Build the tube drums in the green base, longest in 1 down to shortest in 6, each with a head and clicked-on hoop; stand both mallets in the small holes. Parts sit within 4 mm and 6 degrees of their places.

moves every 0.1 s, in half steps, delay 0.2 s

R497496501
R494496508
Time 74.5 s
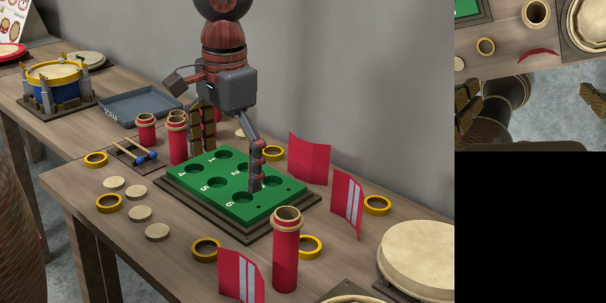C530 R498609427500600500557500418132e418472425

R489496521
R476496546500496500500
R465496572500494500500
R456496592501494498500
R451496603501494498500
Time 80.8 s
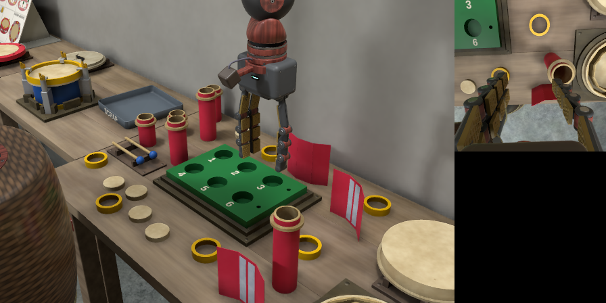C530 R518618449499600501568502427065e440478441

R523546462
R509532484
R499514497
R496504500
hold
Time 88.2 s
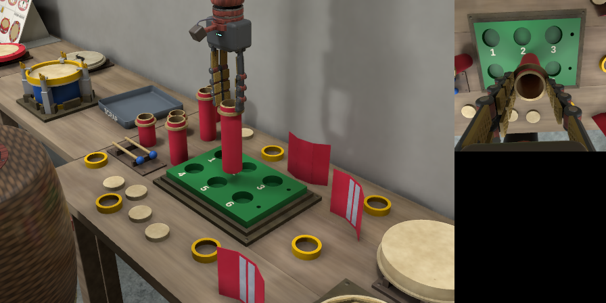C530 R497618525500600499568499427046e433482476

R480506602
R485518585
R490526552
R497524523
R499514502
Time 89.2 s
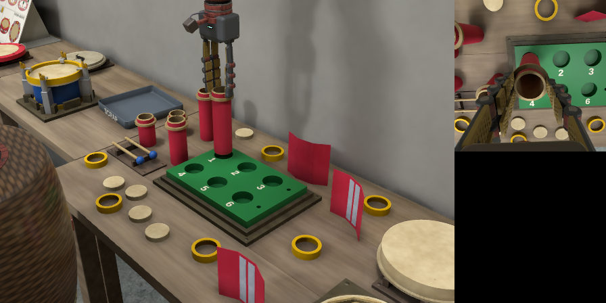C530 R492624549500600500568500427046e434489489

hold
R501496494
R501496492
hold
hold
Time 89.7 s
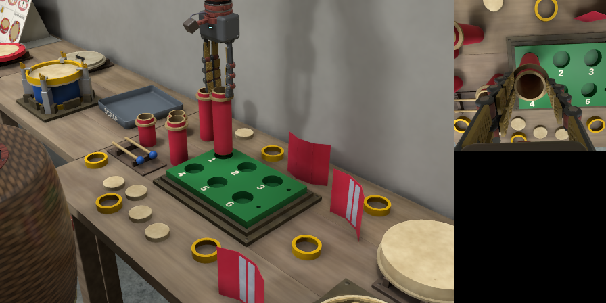C530 R493624549500600500568500427046e434489489

hold
R499498497
R499502497
R499506497
R499508497
R499508497
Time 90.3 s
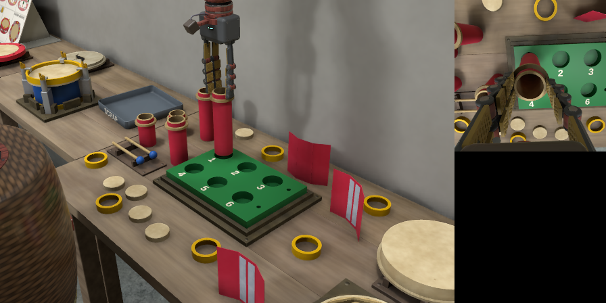C530 R493625549500600500568500427046e434490490

R499510497
R499510497
R500510496
R498508495
R498508495
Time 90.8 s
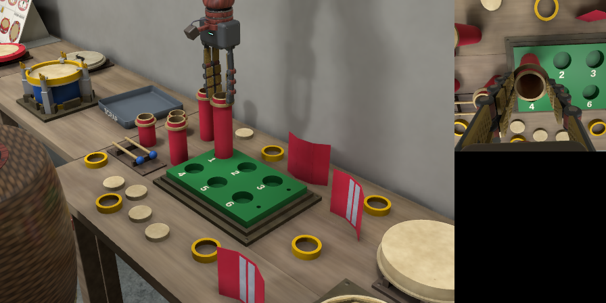C530 R493628549500600500568500427046e435492491

R499508497
R499508497
R499508497
R499506497
hold
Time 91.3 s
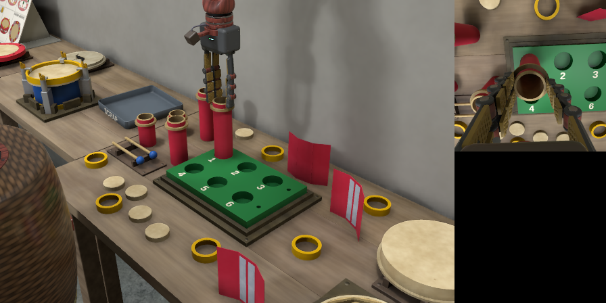C530 R493631549500600500568500427046e436493491

hold
hold
R500498496
hold
R498500495
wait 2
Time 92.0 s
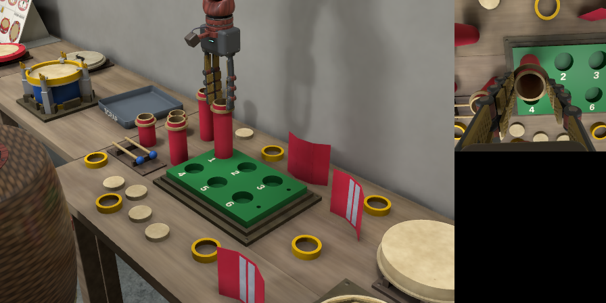C530 R493632549500600500568500427046e436494492

hold
R499496497
hold
hold
hold
R500496496500500500514
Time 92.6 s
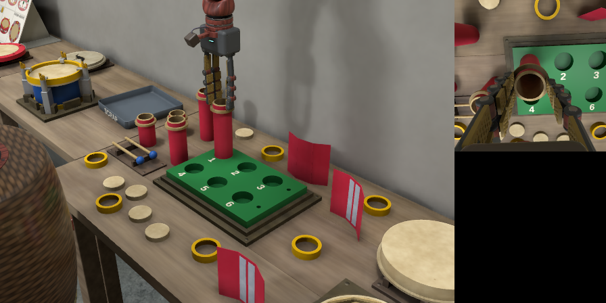C530 R493632549500600500568500427046e436493492

hold
hold
hold
hold
hold
hold
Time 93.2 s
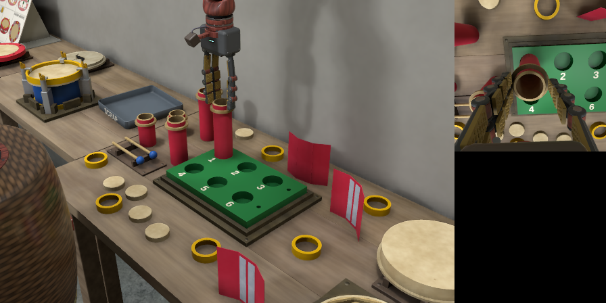C530 R493632549500600500568500427060e436493492

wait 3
R499496497
hold
hold
R498482499500500500505
R495470507
R489462536
R477470568
R472484599
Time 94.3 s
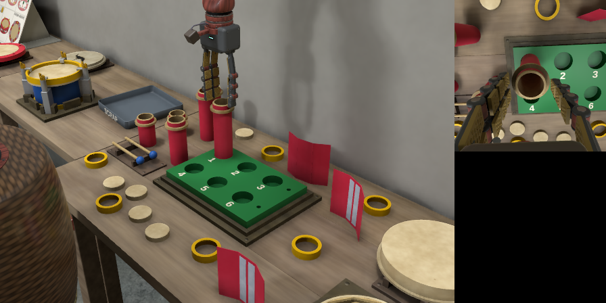C530 R492628550500600500568500427060e435492492

R469498611
R469508613
R468510608503500499500
R472518595
R476526577
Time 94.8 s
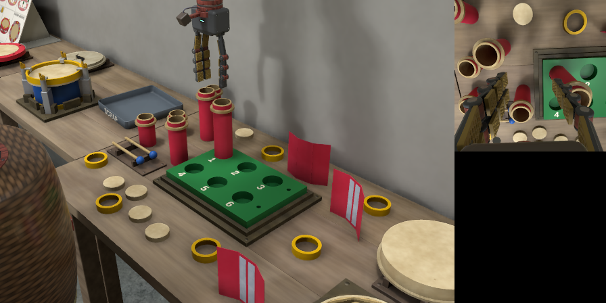C530 R485627577500600499568499427065e432501507

R486528548
R493526521
R498514504
hold
hold
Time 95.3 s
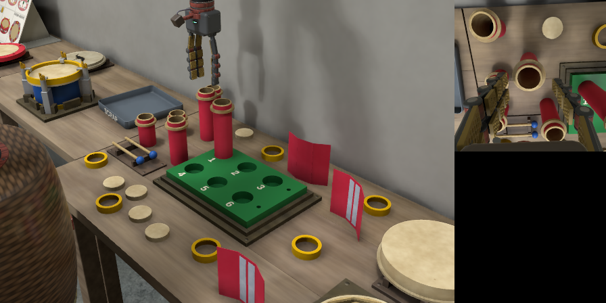C530 R481634591500600499568499427065e432510515

hold
hold
R499504497
R500510496
R498522495
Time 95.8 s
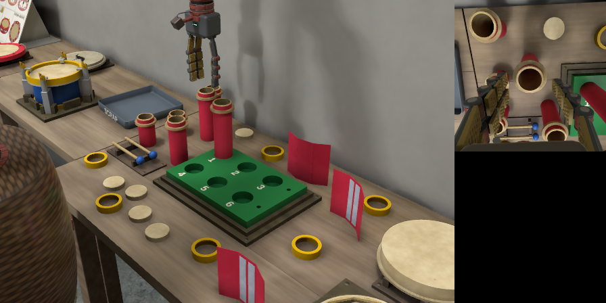C530 R481634591500600500568500427065e432510515

R500528496
R498526495
R499516497500500500477
R499506497
hold
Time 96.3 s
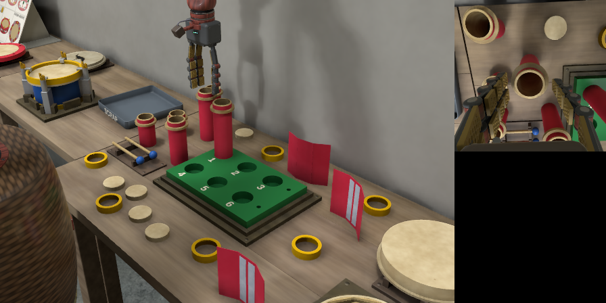C530 R481640591500600500568500427065e433513516

hold
hold
hold
R499498497
hold
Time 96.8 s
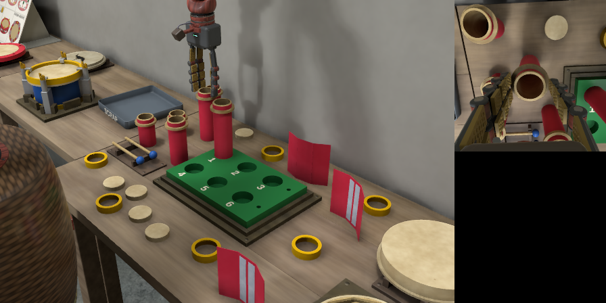C530 R481641591500600500568500427047e433514516

hold
R500498496502500501494
hold
hold
R497498497
R497496497
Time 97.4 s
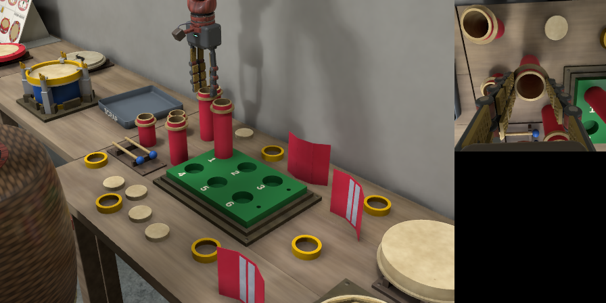C530 R481641591500600500568500427047e433514516

R499484497
R502468494
R516438489
R528418480
R544406469
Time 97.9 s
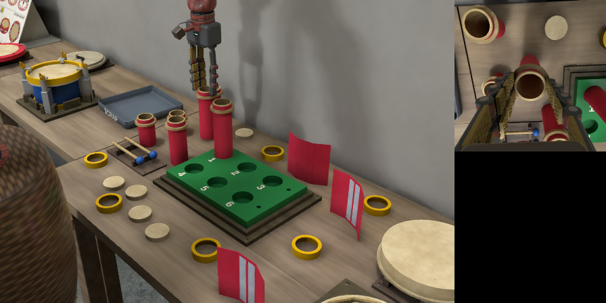C530 R481638591500600500568500427046e433510514

R554410460
R560416452
R561422444498500499500
R560424437
R554426430
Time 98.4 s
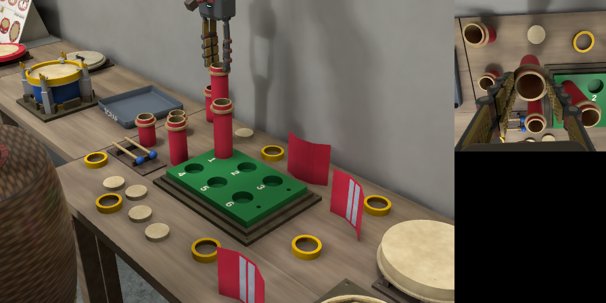C530 R494617583500600501568501427046e436500505

R549430421
R542436414
R532446405
R522458398
R511480394
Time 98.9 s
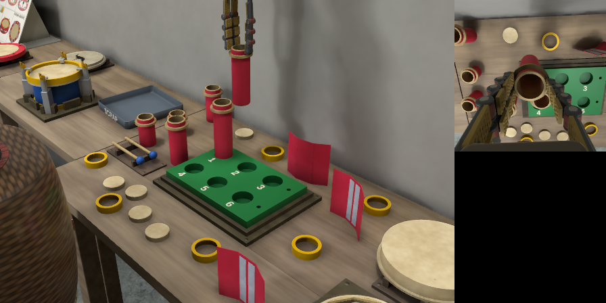C530 R507600564500600501568500427046e438489492

R502506394
R495542406
R491572424
R491594446
R493600462498500499500
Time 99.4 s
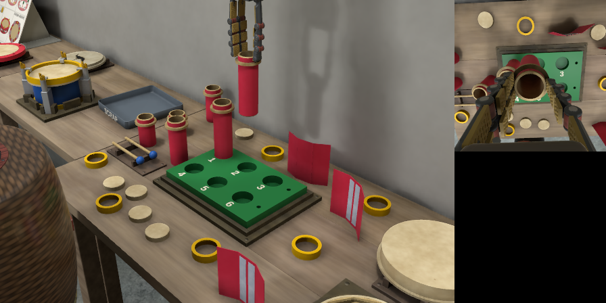C530 R509600542500600501568500427046e436483481

R494594478
R495580487
R497554492
R497532492
R498512495
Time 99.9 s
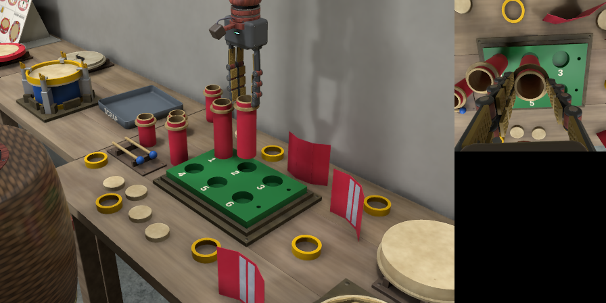C530 R508624533500600499568499427046e441490482

hold
hold
hold
hold
R501498498
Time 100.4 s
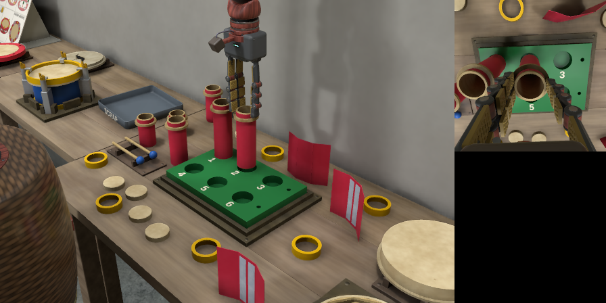C530 R507629533500600500568499427046e443492483

R501504498
R501508498
R499510497
R499508497
R498508495
R498508495
